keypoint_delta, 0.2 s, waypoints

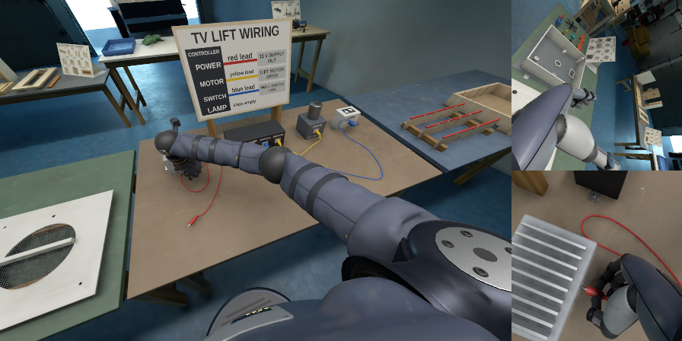R -284 528 451, -62 77 14, 78 57 28, 0, tips 18 35 106, 19 56 107, 7 44 65, -10 42 58, -21 41 53. L -585 83 121, -46 11 88, 79 -40 46, 96, tips 15 12 123, 21 -106 124, 4 -106 125, -13 -107 122, -28 -104 102. Base. Head -22 49. Camera 563, 0 76 65, 100 0 0

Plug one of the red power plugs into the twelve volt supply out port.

R497498507503503501496498499t502515492i503486491m500501498r500501499l500501498 L500500501 B500500500
